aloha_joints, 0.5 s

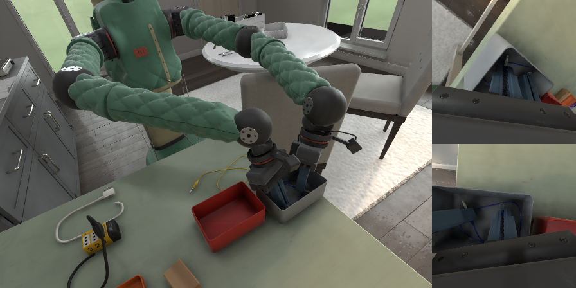R joints 95 16 -105 56 -94 60 -152, 1112 -98 828, 42 8 -90, 24 -97 3, 3. L joints 87 6 -85 32 101 -74 48, 1111 -31 832, 11 -34 -93, 39 -85 36, 7. Torso joints 512. Camera 1326 -372 1309, -68 37 -64, 56 82 -13
[1.519, 0.101, -1.476, 0.566, 1.759, -1.294, 0.840, 0.06, 1.649, 0.285, -1.825, 0.970, -1.639, 1.045, -2.652, 0.03, 0.512]

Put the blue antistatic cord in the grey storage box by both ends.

[1.520, 0.100, -1.476, 0.576, 1.759, -1.294, 0.844, 0.00, 1.650, 0.285, -1.825, 0.970, -1.639, 1.045, -2.651, 0.00, 0.512]
